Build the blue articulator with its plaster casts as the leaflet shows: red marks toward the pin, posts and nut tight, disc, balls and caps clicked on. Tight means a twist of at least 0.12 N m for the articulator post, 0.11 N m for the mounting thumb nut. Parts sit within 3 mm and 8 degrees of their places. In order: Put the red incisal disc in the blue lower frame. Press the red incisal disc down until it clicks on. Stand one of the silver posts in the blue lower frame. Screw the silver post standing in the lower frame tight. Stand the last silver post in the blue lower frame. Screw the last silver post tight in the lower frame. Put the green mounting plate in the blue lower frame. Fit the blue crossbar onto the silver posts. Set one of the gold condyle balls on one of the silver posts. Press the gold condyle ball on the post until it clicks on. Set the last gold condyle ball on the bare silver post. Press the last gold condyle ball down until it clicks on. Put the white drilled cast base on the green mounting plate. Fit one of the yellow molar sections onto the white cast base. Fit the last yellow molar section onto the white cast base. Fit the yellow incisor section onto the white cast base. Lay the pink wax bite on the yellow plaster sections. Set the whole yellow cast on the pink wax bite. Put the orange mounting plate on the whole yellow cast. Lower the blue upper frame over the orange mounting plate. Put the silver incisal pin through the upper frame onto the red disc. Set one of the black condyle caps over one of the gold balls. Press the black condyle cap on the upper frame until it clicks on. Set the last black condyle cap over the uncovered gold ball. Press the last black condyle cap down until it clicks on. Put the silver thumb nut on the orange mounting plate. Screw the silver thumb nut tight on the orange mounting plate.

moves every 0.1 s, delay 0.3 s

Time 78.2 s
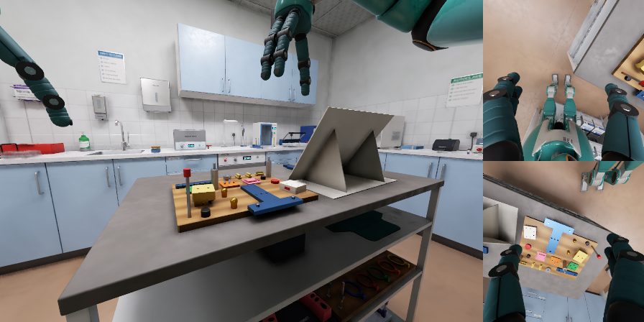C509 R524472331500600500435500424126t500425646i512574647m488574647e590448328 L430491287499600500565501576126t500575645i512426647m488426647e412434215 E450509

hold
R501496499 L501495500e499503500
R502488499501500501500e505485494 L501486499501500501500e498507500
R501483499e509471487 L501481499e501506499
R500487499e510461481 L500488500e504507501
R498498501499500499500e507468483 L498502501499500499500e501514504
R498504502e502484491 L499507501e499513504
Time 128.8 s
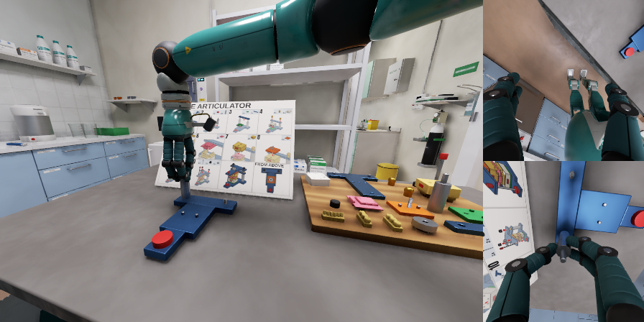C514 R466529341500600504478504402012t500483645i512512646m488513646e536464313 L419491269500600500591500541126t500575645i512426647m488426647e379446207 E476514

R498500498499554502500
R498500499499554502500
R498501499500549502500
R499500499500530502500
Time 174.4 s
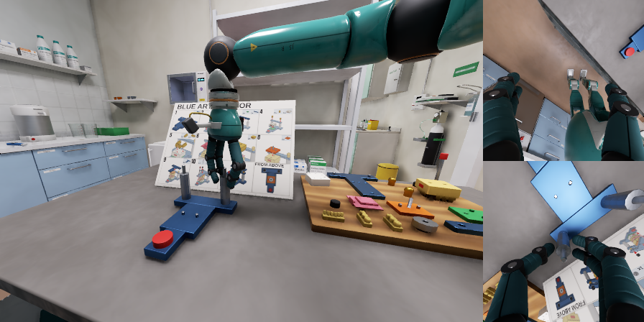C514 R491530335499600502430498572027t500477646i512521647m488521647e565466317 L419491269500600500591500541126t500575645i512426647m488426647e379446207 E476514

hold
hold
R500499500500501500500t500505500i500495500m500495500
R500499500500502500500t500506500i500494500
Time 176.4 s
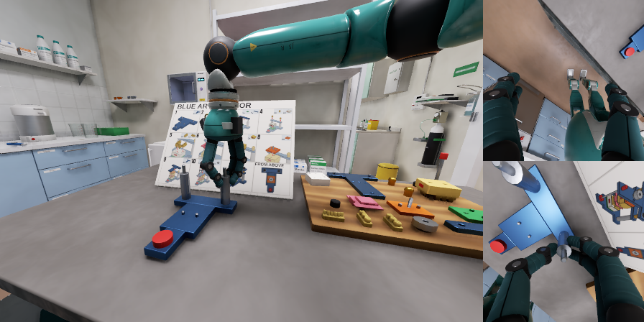C514 R491530335499600501575500566012t500484645i512513646m488512645e564465317 L419491269500600500591500541126t500575645i512426647m488426647e379446207 E476514

R501499501499555500500
R501499501499555500500
R501499501499554500500e500495500
R501499501499554501500
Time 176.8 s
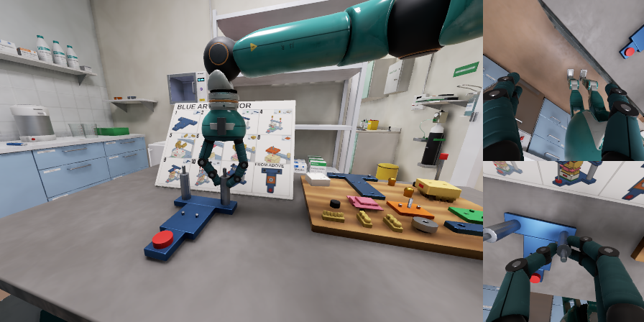C514 R491530335499600502599501489012t500484645i512513646m488512645e564464316 L419491269500600500591500541126t500575645i512426647m488426647e379446207 E476514

R501499500499555501500
R501499500499555500500
R501499500499555500500
R501499500499554500500
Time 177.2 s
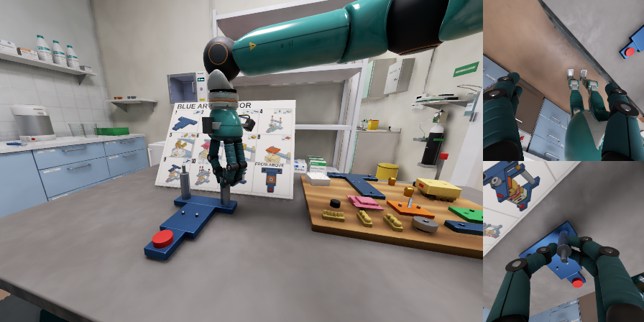C514 R491530335499600501559502419012t500484645i512513646m488512645e564463317 L419491269500600500591500541126t500575645i512426647m488426647e379446207 E476514

R501499499499554501500
R500499499500555501500
R500499499499555500500e499494499
R500498499499554500500
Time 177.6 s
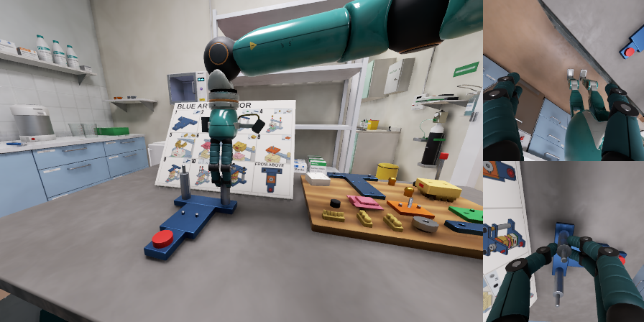C514 R491530335499600501479501402012t500484645i512513646m488512646e564462316 L419491269500600500591500541126t500575645i512426647m488426647e379446207 E476514

R500499499499552500500
R500499499499547501500
R499498500500529501500
R499498500500510500500t500514494i500491496m500494498
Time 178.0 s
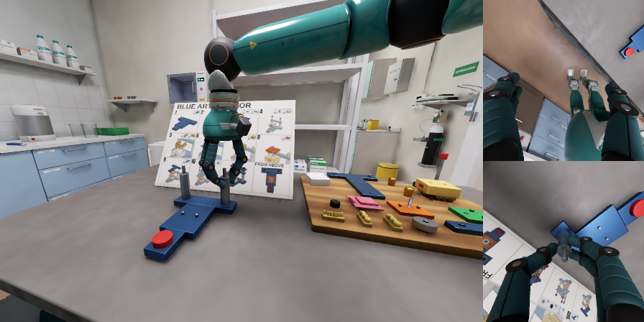C514 R491530335499600501414500450012t500484645i512513646m488513646e564461316 L419491269500600500591500541126t500575645i512426647m488426647e379446207 E476514

Rt500512496i500492497m500496499
hold
Rt500509497i500494498m500496499
R499499500500499500500t500503498i500498499m500499499
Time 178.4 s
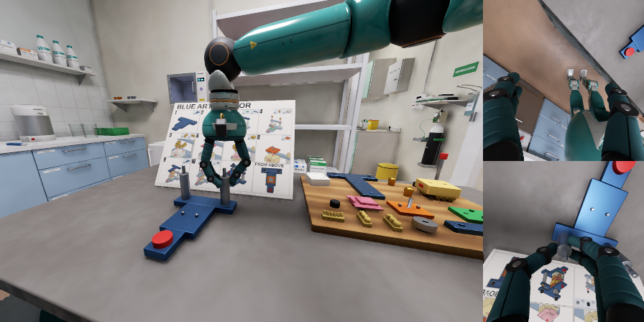C514 R491530335499600501400499493012t500484645i512513646m488513646e564460316 L419491269500600500591500541126t500575645i512426647m488426647e379446207 E476514

R499500500500498500500t500499500i500501500m500501500
R499500500500498500500t500498500i500502500m500502500
R500500500500495500500t500498500i500503500m500504500
R500500500500479500500t500497499i500504500m500505500
R501501500501462500500t500496499i500505500m500506500
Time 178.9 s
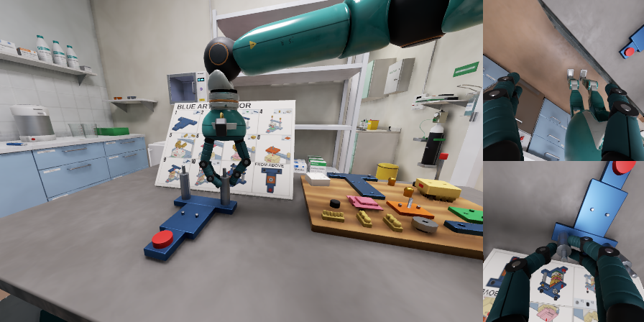C514 R491530335499600501400499491014t500482646i512514646m488513646e564460316 L419491269500600500591500541126t500575645i512426647m488426647e379446207 E476514

R501501500501453500500i500504500
R501500500501450499500t500499500i500503500
R500500500501449499500
R500500500501449500500e500499500
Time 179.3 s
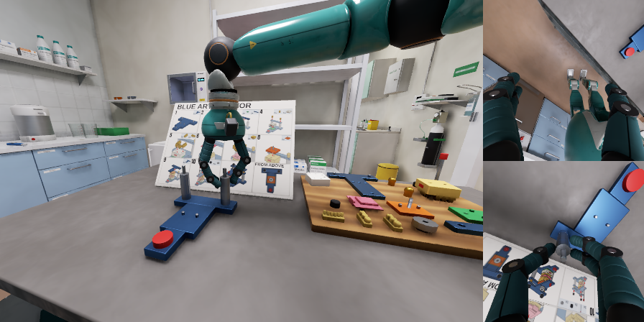C514 R491530335499600501408499461023t500478645i512518646m488518646e564461316 L419491269500600500591500541126t500575645i512426647m488426647e379446207 E476514

R500500500501449500500
R500499500501449500500
R500500500501449499500
R500500500501449499500
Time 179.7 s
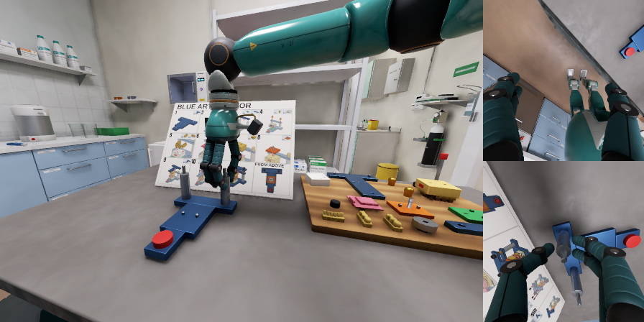C514 R491530335499600501462501408026t500477645i512521647m488521646e564462316 L419491269500600500591500541126t500575645i512426647m488426647e379446207 E476514

R500500500501449500500
R500500500501449500500
R500500500501449500500
R500500500501449499500e499499500
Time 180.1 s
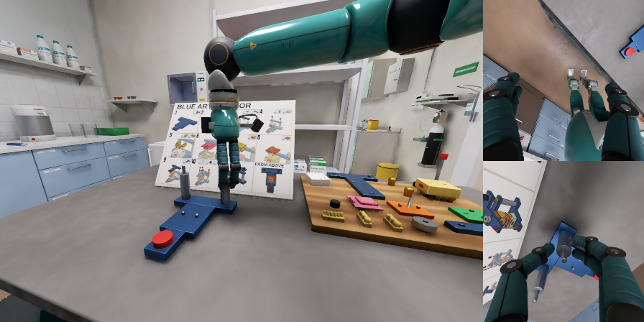C514 R491530335499600501538502407026t500477645i512521647m488521646e564463316 L419491269500600500591500541126t500575645i512426647m488426647e379446207 E476514

R500500500501450499500
R500500500501450500500
R500501500501449500500
R500500500501449500500
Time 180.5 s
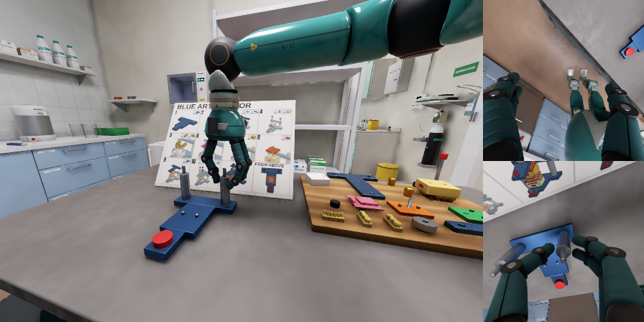C514 R491530335499600501592501461026t500477645i512521647m488521646e564464317 L419491269500600500591500541126t500575645i512426647m488426647e379446207 E476514

R500499500501449499500
R500500500501449499500
R500500500500449500500e500499500
R500500500500449500500
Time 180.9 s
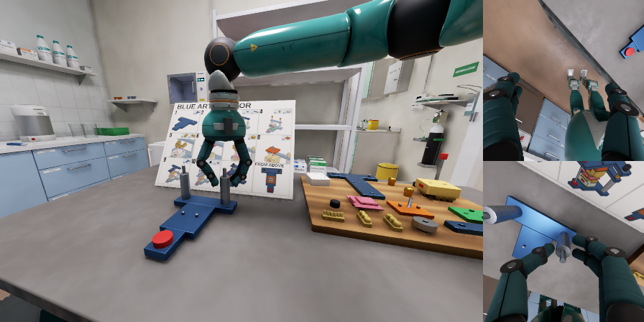C514 R491530335499600501593501537026t500477645i512521647m488521646e565465317 L419491269500600500591500541126t500575645i512426647m488426647e379446207 E476514

R500500500501449500500
R500500500501449500500
R500500500501449499500
R500500500501449499500
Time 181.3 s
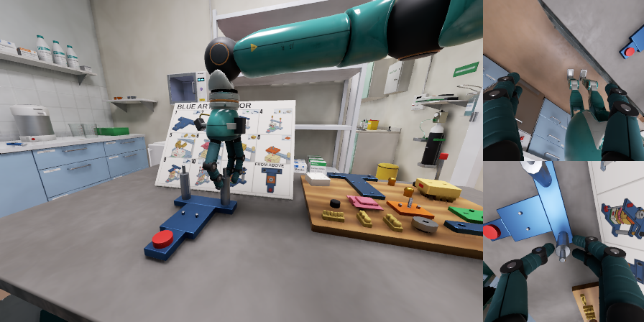C514 R491530335499600501540500592026t500477645i512521647m488521646e565465317 L419491269500600500591500541126t500575645i512426647m488426647e379446207 E476514

R500500499501449500500
R500500500501449500500
R500500500501449500500e499498500
R500500500501453499500
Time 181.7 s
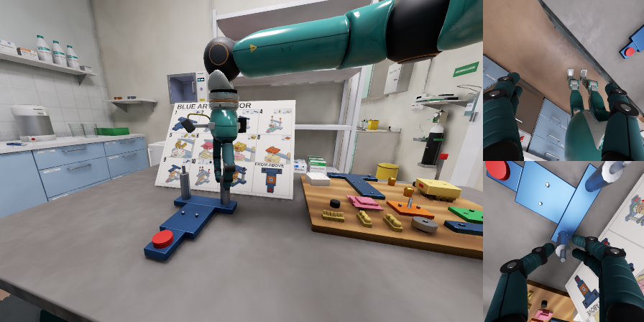C514 R491530335499600501464498593026t500477645i512521647m488521646e564466317 L419491269500600500591500541126t500575645i512426647m488426647e379446207 E476514

R500499500501471499500
R499500500500490500500
hold
hold
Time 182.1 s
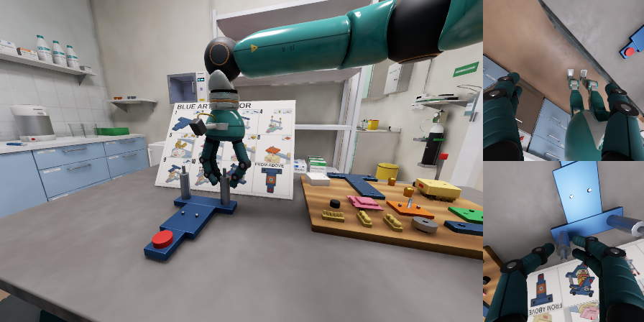C514 R491530335499600502410498543026t500477645i512521647m488521646e565466317 L419491269500600500591500541126t500575645i512426647m488426647e379446207 E476514

R500500500500501500500t500504500i500496500m500497500
R500500500500502500500t500510500i500495500m500491500
R500500500500504500500t500505500i500495500
R500500500500509500500t500499500i500495500m500496500
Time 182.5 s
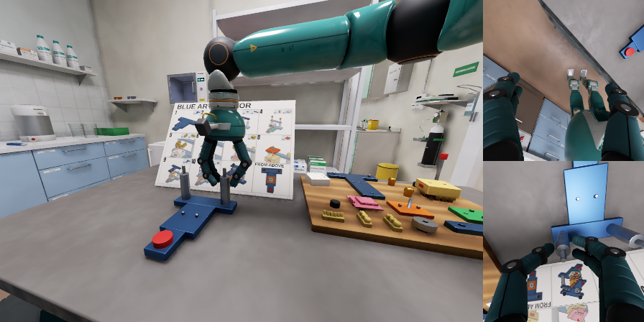C514 R491530335499600502406498535026t500477645i512521647m488521646e565466317 L419491269500600500591500541126t500575645i512426647m488426647e379446207 E476514

R500500500499526500500i500495500m500497500
R500500500499544501500t500504499i500499500m500499500
R500500500499553501500t500510497i500496498m500495498
R500500500499555500500t500515495i500493497m500491497
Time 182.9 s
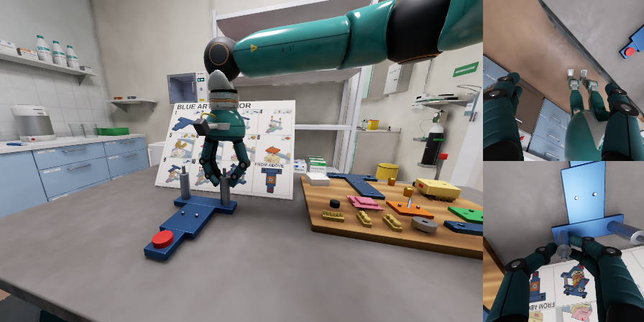C514 R491530335499600502409498542016t500481646i512516647m488514646e565466317 L419491269500600500591500541126t500575645i512426647m488426647e379446207 E476514

R499500500499555500500t500516494i500490496m500489496
R499499501499554500500i500490496m500490496e500495500
R499499501500554501500t500515494i500490496m500490496
R500499501500555501500
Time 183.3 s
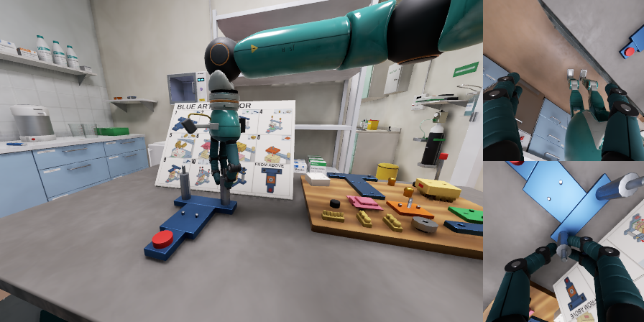C514 R491530335499600501462499592013t500483645i512514646m488512646e565466317 L419491269500600500591500541126t500575645i512426647m488426647e379446207 E476514

R500499501499555501500
R500499501499555500500
R500499501499555500500
R500499501500554500500
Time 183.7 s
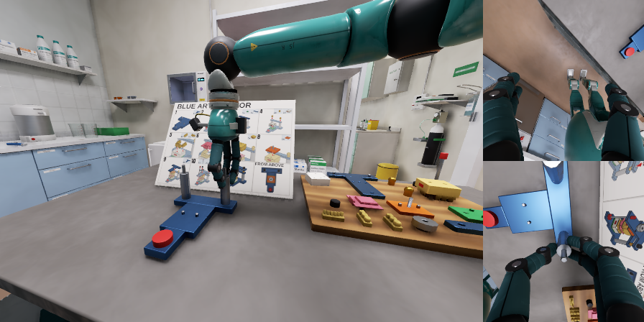C514 R491530335499600501543499590012t500484645i512513646m488512646e565465317 L419491269500600500591500541126t500575645i512426647m488426647e379446207 E476514

R500499501500554501500
R500499501499555501500e500496499
R501499501499555501500
R501499501499554500500
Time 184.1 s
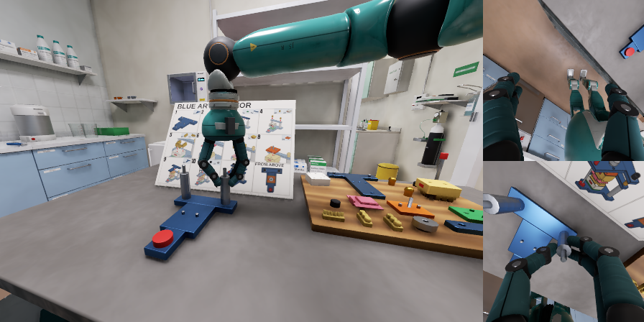C514 R491530335499600501596500529012t500484645i512513646m488512646e564464317 L419491269500600500591500541126t500575645i512426647m488426647e379446207 E476514

R501499501499554500500
R501499501499555500500
R501499500499555500500
R501499500499555500500
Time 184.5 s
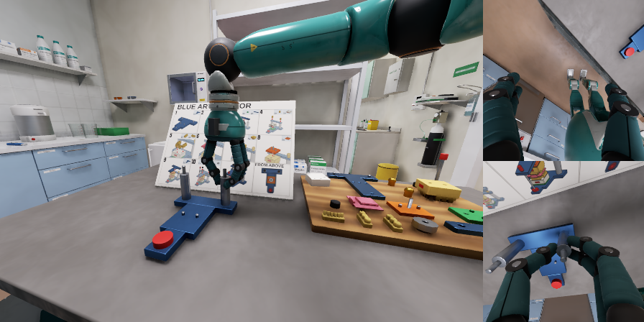C514 R491530335499600501586502449012t500484645i512513646m488512646e564464316 L419491269500600500591500541126t500575645i512426647m488426647e379446207 E476514

R501499500499555500500e500494500
R501499500499554500500
R501499500500554500500
R501499500500555501500
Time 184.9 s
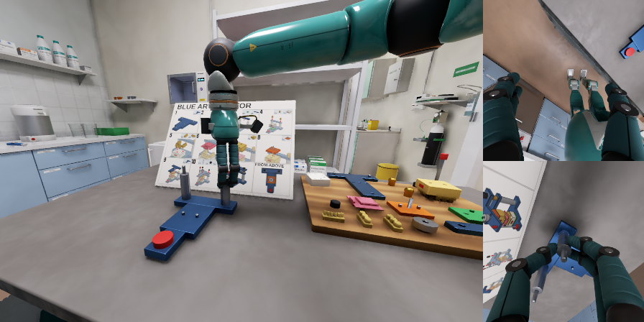C514 R491530335499600501520501402012t500484645i512513646m488512646e564463316 L419491269500600500591500541126t500575645i512426647m488426647e379446207 E476514

R500499499499555501500
R500499499499554500500
R500499499499552500500
R500499499499546501500
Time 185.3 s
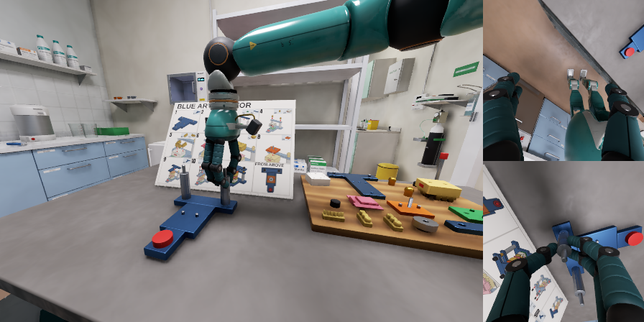C514 R491530335499600502440501420012t500484645i512513646m488512646e564461316 L419491269500600500591500541126t500575645i512426647m488426647e379446207 E476514

R500499500499528501500
hold
hold
hold
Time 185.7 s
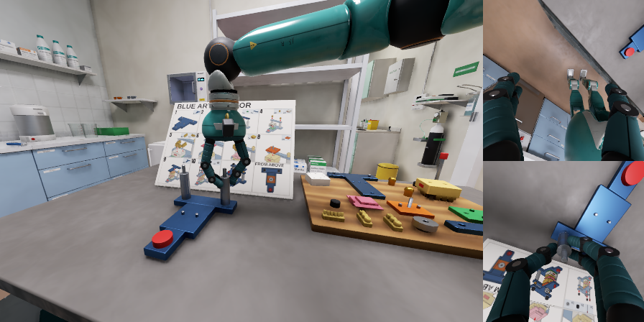C514 R491530335499600501401499484012t500484645i512513646m488512646e564461316 L419491269500600500591500541126t500575645i512426647m488426647e379446207 E476514

hold
hold
R499498500
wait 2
Rt500508497i500495498m500495498
R499499500501499500500t500501500i500499500m500500501
R499499500501498500500t500499500i500501500m500502500
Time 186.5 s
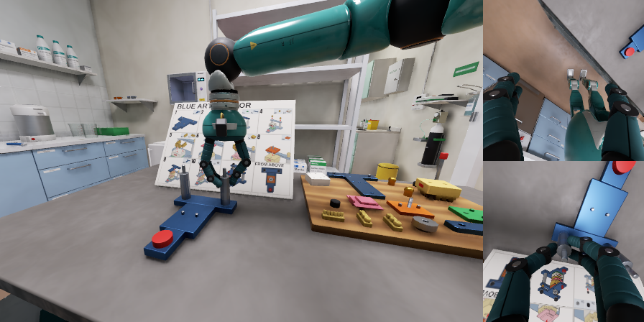C514 R491530335499600501400499492012t500484645i512513646m488512646e564461316 L419491269500600500591500541126t500575645i512426647m488426647e379446207 E476514

R500499500500495500500t500498500i500503500m500503500
R500500500500479500500t500497499i500504499m500504499
R500501500500462499500t500496499i500506500m500507500
R501501500501454499500t500496499e499499500
R501501500501451500500t500498500
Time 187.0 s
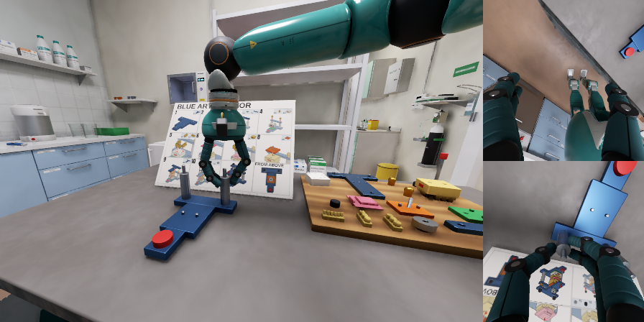C514 R491530335499600502401499488016t500481646i512515646m488514646e564461316 L419491269500600500591500541126t500575645i512426647m488426647e379446207 E476514

R500500500501450500500m500502500
R500500500501450499500
R500500500501450499500t500501500
R500500500501450500500
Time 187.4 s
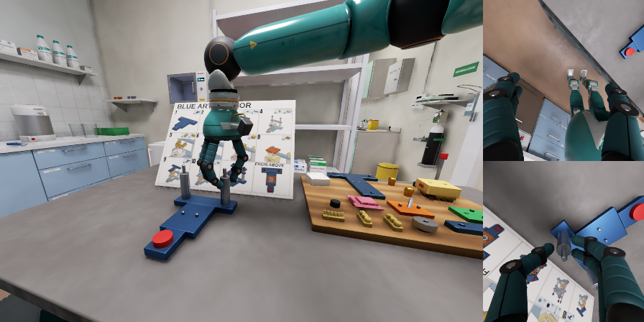C514 R491530335499600501429500430026t500477645i512520646m488520646e564461316 L419491269500600500591500541126t500575645i512426647m488426647e379446207 E476514

R500500500501449500500
R500500500501449499500
R500500499501450499500
R500500500501450500500e500498500
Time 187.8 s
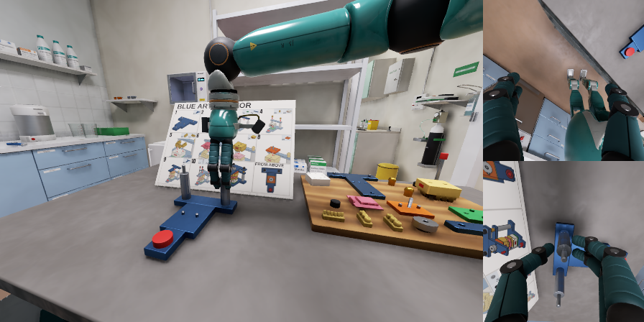C514 R491530335499600501497501400026t500477645i512521646m488521646e564463317 L419491269500600500591500541126t500575645i512426647m488426647e379446207 E476514

R500500500501450500500
R500499500501450500500
R500500500501450499500
R500500500501450499500
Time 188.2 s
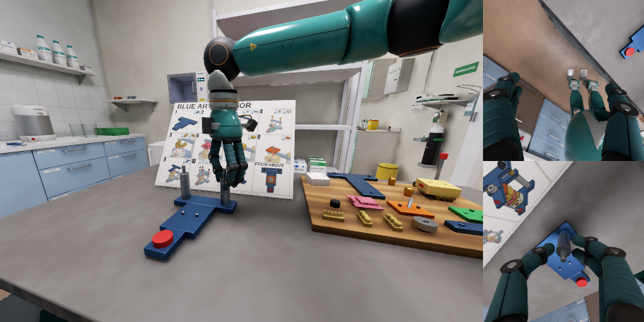C514 R491530335499600502568502427026t500478645i512521646m488521646e564463317 L419491269500600500591500541126t500575645i512426647m488426647e379446207 E476514

R500500500500450500500
R500500500500450500500
R500500500501450500500
R500500500501450500500
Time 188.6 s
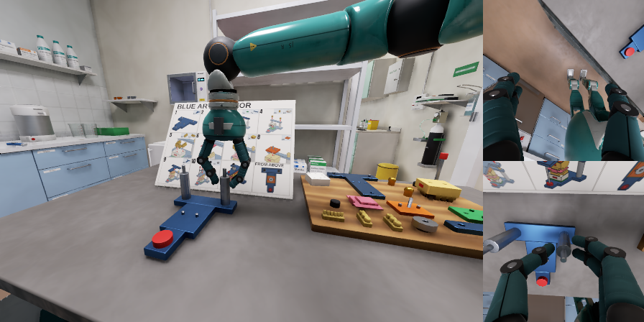C514 R491530335499600502600501494026t500478645i512521646m488521646e564464317 L419491269500600500591500541126t500575645i512426647m488426647e379446207 E476514

R500500500501450499500e500498500
R500500500501453500500
R500499500501471500500
R500499500500490500500
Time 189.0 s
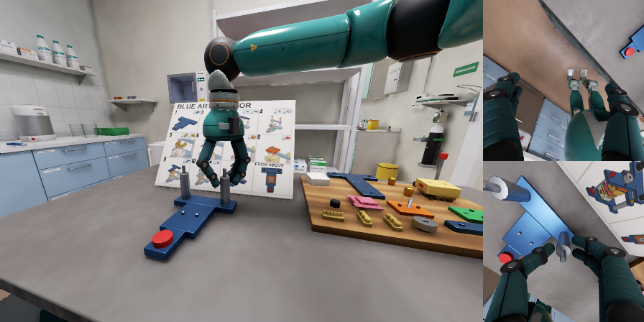C514 R491530335499600501576500565026t500478645i512521646m488521646e565465317 L419491269500600500591500541126t500575645i512426647m488426647e379446207 E476514

R500500500500498500500
hold
R500500500t500504500i500497500m500496500
R500500500500501500500t500508500i500494500m500493500
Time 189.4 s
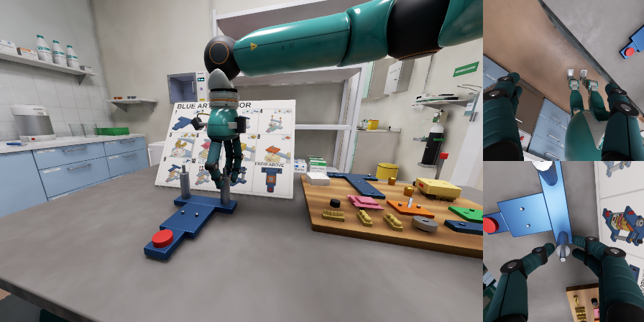C514 R491530335499600501540499592026t500478645i512521646m488521646e565465317 L419491269500600500591500541126t500575645i512426647m488426647e379446207 E476514

R500500500500502500500t500506498i500496499m500496499
R500500500500504500500t500512495i500491497m500491497
R500500501500509500500t500519490i500486494m500487494
R500500501500527500500t500520490i500487494m500487494
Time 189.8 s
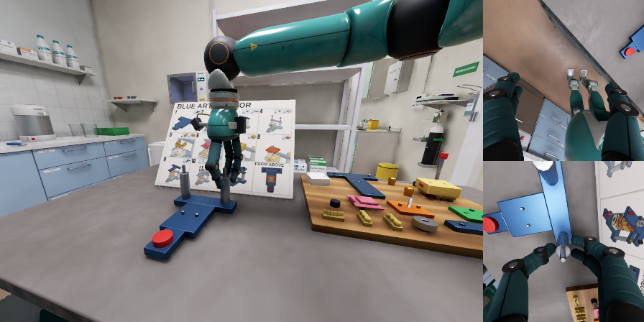C514 R491530335499600501540499592020t500481646i512518646m488518646e565465317 L419491269500600500591500541126t500575645i512426647m488426647e379446207 E476514

R500499501499545500500t500521491i500487495m500487495
R501499501499553501500t500520491
R501499501499555501500
R501499501499555500500m500487495
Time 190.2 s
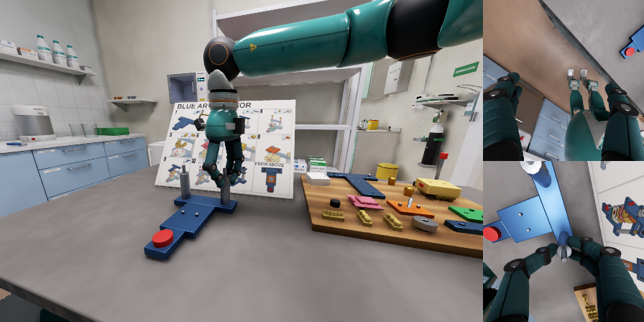C515 R491532336499600501558499582012t500484644i512513644m488513644e564467318 L419493270500600500591500541126t500575645i512426647m488426647e379448209 E476514

R501499501499555500500e499495499
R501499501499555500500
R501499500499554500500
R501499500499550500500
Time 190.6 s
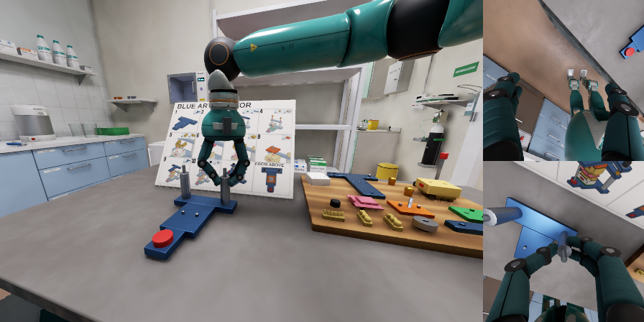C514 R491530335499600501599501514011t500484644i512513645m488513645e564465317 L419491269500600500591500541126t500575645i512426647m488426647e379446207 E476514

R501499500500544500500
R501499500500535500500
R501499500500526501500
R501499500500519501500
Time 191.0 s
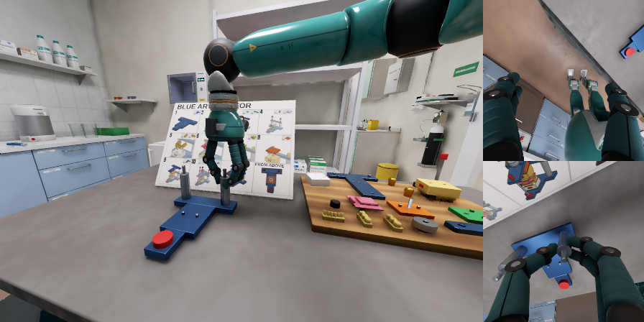C514 R491530335499600501579501438011t500484644i512513645m488513645e564464316 L419491269500600500591500541126t500575645i512426647m488426647e379446207 E476514

R500499499499515500500
R500499499499513500500
R500499499500513500500
R500499499500513500500
